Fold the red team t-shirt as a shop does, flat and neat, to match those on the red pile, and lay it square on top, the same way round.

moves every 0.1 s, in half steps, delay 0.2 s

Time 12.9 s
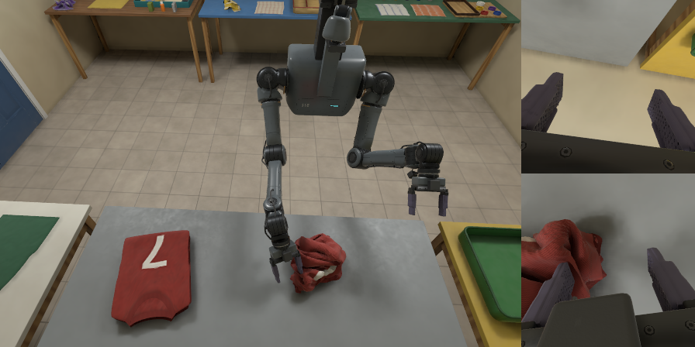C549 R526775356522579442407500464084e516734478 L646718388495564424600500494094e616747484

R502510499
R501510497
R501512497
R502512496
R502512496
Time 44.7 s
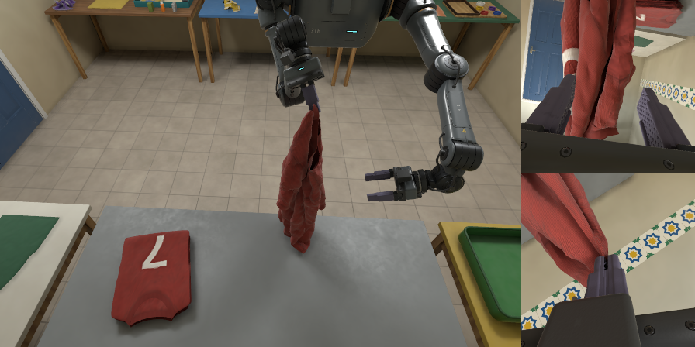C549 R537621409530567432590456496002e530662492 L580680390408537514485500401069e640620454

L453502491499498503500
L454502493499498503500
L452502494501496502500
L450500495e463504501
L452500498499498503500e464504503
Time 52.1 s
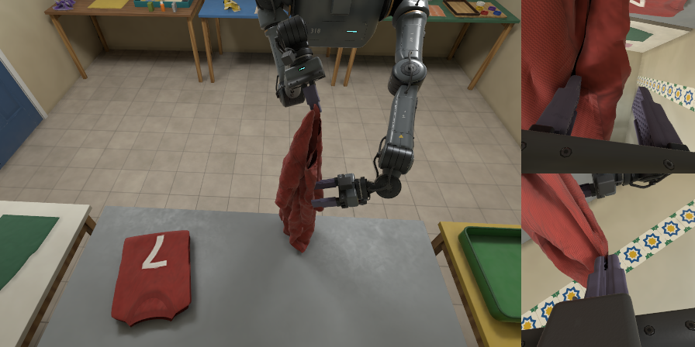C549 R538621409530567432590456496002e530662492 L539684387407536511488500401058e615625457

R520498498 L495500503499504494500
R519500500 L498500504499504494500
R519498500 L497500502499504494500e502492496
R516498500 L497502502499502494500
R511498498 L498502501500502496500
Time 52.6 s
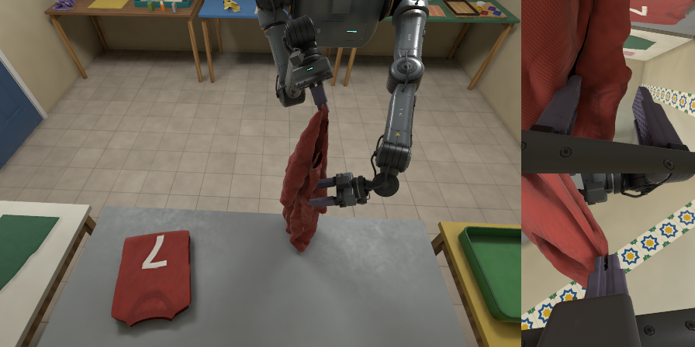C549 R544621408530567432590456496002e530662492 L539685388410541515484499401058e614624457

Le503498498
L498500501
hold
hold
R500500500
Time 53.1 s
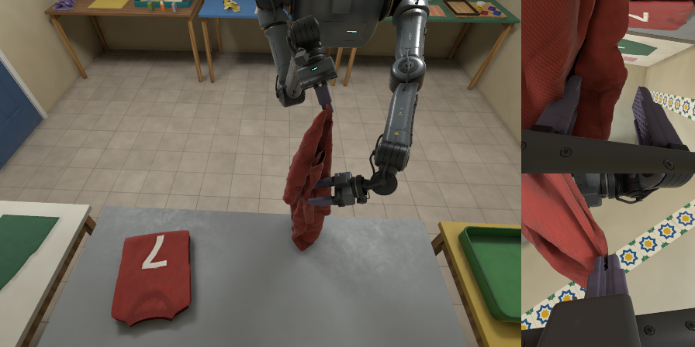C549 R546621408530567432589456496002e530662492 L538685388412544516482500402058e615623456

hold
hold
hold
hold
hold
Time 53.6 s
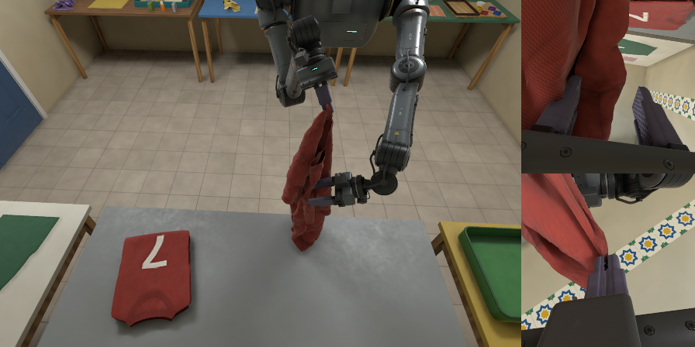C549 R546621408530567432589456496002e530662492 L538685388411544516482500402058e615623456

hold
hold
hold
hold
hold
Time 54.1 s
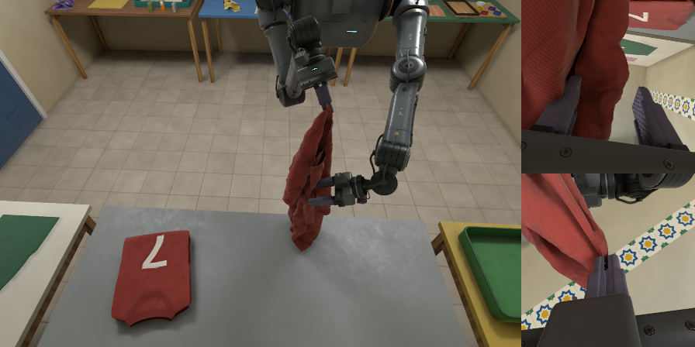C549 R546621408530567432589456496002e530662492 L538685388411544516482500402058e615623456

hold
hold
hold
hold
hold
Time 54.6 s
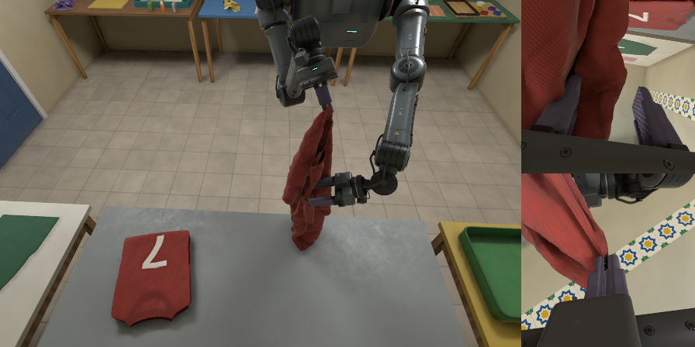C549 R546621408530567432589456496002e530662492 L538685388411544516482500402058e615623456

hold
L509498499
L518496499
L530494496
L534494498501500502500
L536496497
L531496498501502502500
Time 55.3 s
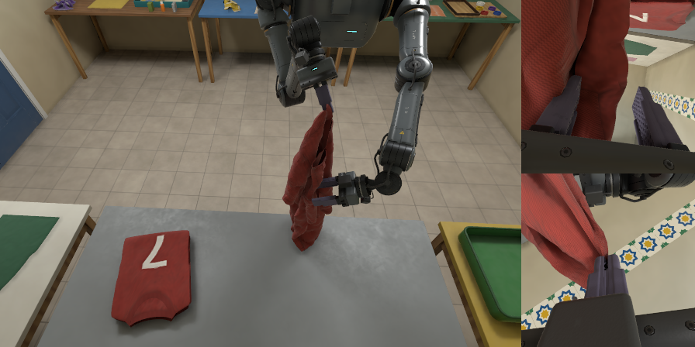C549 R545621408530567432589456496002e530662492 L543684388411544516482500402058e622622454

L527496498
L524496497
L521496499501500502500
L518498499501500502504
L516500500501502502500
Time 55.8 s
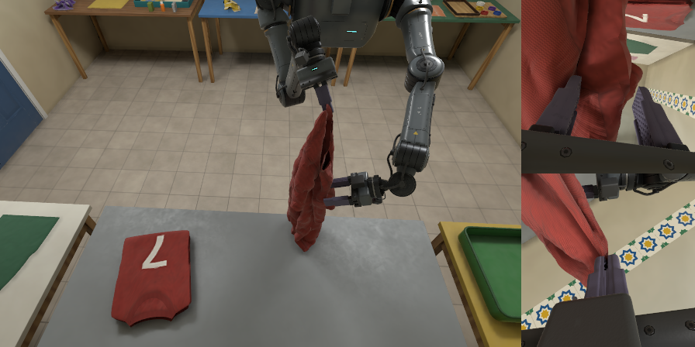C549 R546621408530567432589456496002e530662492 L551683387411542517482500402058e627621454

L513498502501502502518
L508500505
L506500506
L503500505
L501498502
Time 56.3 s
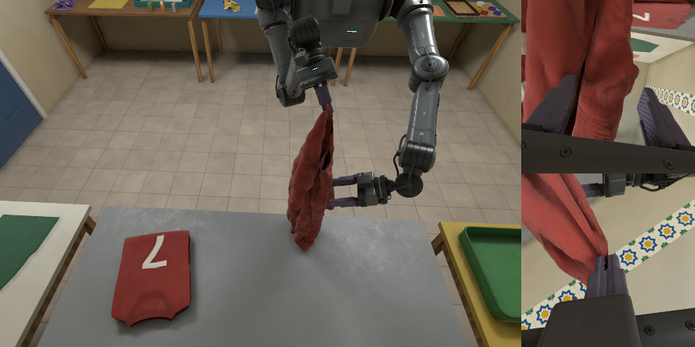C549 R546621408530567432589456496002e530662492 L554683388411541518481501402076e630621453

hold
hold
hold
hold
hold
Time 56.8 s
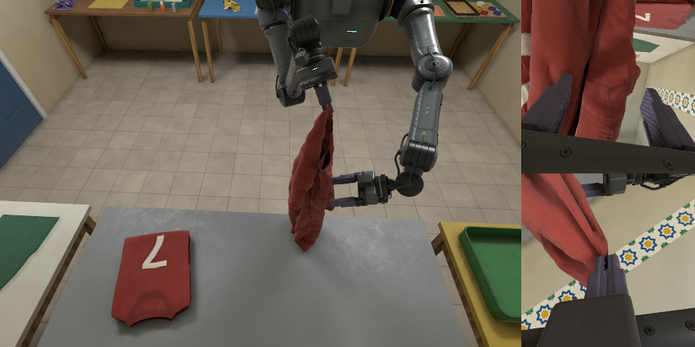C549 R546621408530567432589456496002e530662492 L554683388411541518481500402076e631621453

hold
hold
hold
hold
hold
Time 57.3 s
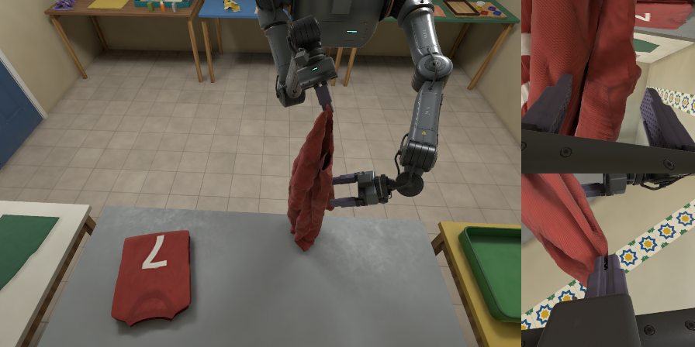C549 R546621408530567432589456496002e530662492 L555682388411541518481500402076e631621453

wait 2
R502498499 L494502501
R504498500 L488502503
R504500500 L479504503
R504500500 L474504504
R507500500 L471506506498500501500
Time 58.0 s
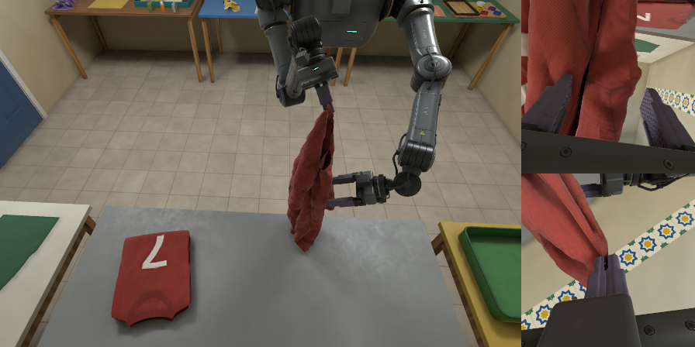C549 R546621408530567432589456496002e530662492 L552683389411541518481500402076e630621454

R507500500 L473506505
R507500500 L473506505
R506498499 L470504504
R506498499 L472504503
R507498500 L473504505
